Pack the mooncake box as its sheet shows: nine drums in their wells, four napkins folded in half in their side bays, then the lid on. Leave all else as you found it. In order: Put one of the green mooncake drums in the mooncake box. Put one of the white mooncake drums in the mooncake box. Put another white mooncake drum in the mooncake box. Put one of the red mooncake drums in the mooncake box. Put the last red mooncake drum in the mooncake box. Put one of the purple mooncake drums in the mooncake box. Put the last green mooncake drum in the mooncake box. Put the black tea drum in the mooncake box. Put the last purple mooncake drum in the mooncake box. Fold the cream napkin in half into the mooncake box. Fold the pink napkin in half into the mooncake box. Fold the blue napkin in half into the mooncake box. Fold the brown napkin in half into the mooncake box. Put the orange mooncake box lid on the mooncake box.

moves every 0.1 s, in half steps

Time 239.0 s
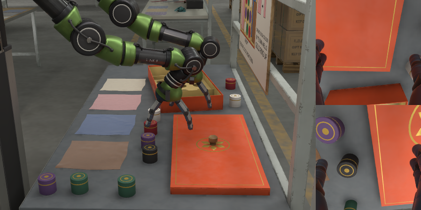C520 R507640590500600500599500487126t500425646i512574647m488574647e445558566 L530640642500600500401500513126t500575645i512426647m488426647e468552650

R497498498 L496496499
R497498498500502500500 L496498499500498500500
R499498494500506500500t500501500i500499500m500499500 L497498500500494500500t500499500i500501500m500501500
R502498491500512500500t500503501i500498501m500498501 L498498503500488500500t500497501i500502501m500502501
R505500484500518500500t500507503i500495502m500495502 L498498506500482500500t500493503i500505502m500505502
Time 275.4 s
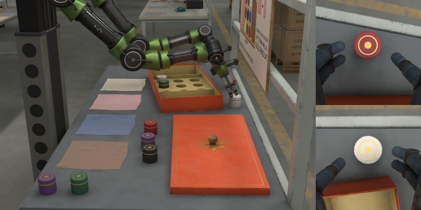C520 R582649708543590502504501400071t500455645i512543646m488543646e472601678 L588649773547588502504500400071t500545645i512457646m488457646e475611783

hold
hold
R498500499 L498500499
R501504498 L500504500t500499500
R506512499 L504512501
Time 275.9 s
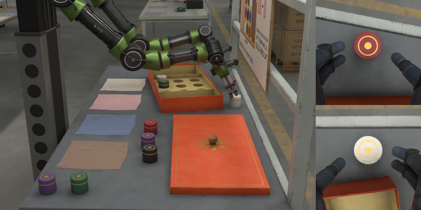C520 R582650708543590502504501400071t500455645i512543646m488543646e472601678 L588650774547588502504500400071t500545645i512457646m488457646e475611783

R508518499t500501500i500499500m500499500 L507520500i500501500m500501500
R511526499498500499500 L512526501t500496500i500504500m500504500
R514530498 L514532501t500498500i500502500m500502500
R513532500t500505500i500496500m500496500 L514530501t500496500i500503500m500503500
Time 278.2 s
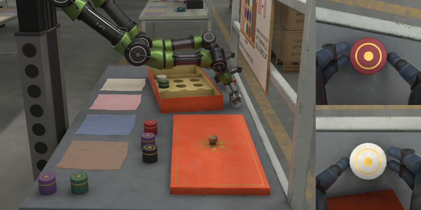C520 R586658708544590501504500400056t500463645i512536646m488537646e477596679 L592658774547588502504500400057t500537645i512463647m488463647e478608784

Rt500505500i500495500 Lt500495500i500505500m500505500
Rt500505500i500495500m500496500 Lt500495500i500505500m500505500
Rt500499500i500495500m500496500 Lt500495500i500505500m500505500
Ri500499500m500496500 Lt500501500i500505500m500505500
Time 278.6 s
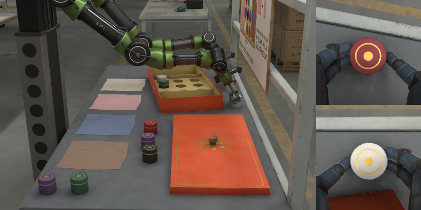C520 R586658708544590501504500400048t500466645i512531646m488532646e477596679 L592658774547588502504500400047t500533646i512469647m488468647e478608784

Rt500500501m500501500 Lt500497500i500502500m500502500
Rt500508499i500497500m500498500 Lt500491498i500506499m500506499
Rt500514498i500492499m500493499 Lt500484496i500509498m500509498
Rt500517496i500488498m500489498 Lt500483495i500511497m500511497
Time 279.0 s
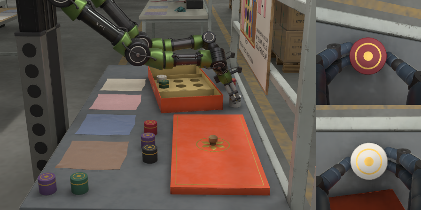C520 R586658708544590501504500400045t500469645i512531647m488532646e477596679 L592658774547588502504500400045t500531645i512470647m488469647e478608783

Ri500487497m500488498 Lt500483496i500512497m500513497
Rt500515496i500486497m500487498 Lt500484496
Li500513497
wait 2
R496492499 L497492500
R496486499 L496484499
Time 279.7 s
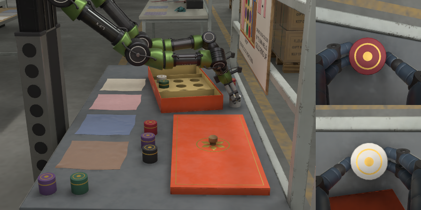C520 R586658708544590501504500400044t500469645i512531647m488531647e477596679 L592658774547588502504500400044t500531645i512470647m488469647e478608784

R493470500 L493470500
R491454498 L489454501
R486438499 L483436502
R483426499 L476424504
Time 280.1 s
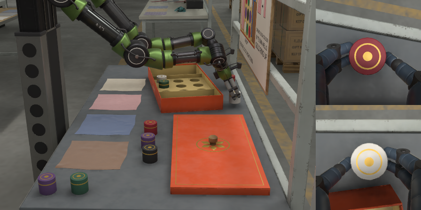C520 R585652708544590502504500400044t500469645i512531647m488531647e475598678 L591652774547588502504500400044t500531645i512470647m488469647e477609784

R480418503 L468418506
R478416509 L463416509499498502500
R467426523 L453426512
R455440539 L441440518499496502500
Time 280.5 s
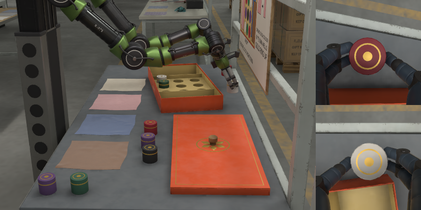C520 R582640710544590502504500400044t500469645i512531647m488531647e473600679 L586639776547588502504500400044t500531645i512470647m488469647e475611784

R440460562 L424460523500496500500
R428476581 L412474528500494500500
R420488595 L402488533500494500500
R415494601 L400494534500494500500
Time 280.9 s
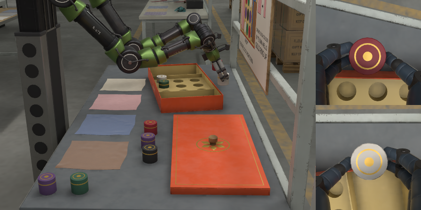C520 R572635721544590501504500400044t500469645i512531647m488531647e466605683 L573634780547588503507499400044t500531645i512470647m488469647e465616785

R416500599 L400500534500494500500
R420506595 L404506532502494501500
R431514583 L412514528
R441524570 L422522523502496501500
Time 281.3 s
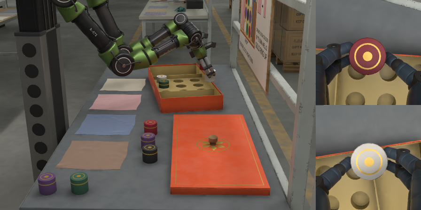C520 R559636737544590501504499400044t500469645i512531647m488531647e458610689 L558635786547588504510500401044t500531645i512470647m488469647e452622785

R454528556 L437528517
R464532540 L449532514
R476526527 L465526509
R483520515 L475520506
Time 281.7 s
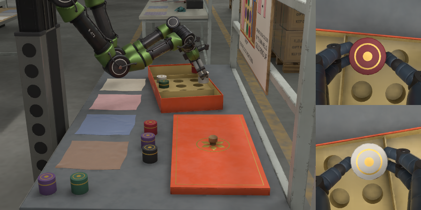C520 R553640745544590501504500400044t500469645i512531647m488531647e453612691 L549640789547588505511500401044t500531645i512470647m488469647e443625784

R490512507
hold
hold
hold
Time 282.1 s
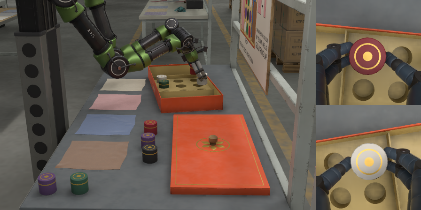C520 R552642746544590501504500400044t500469645i512531647m488531647e452613691 L547642789546588505511500401044t500531645i512470647m488469647e441625784

hold
R498498499500502500500 L497500498500498500500
R498500499500504500500 L497502498500494500500
R500504500501510498500 L497506498500486500500
R500508500501516498500 L500508497500478500500
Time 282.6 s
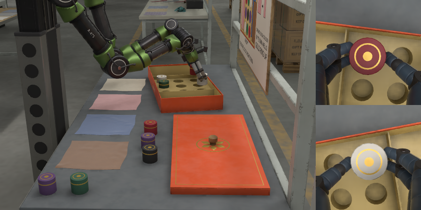C520 R552643746544590500500500400044t500469645i512531647m488531647e452613691 L547643789546589507516500401044t500531645i512470647m488469647e441625784

R499514502501524498500 L500514497500470500500
R499516502500528500500 L498518496500464500500
R499518502500530500500 L498520496501460498500
R499518502500532500500 L498520496501460498500
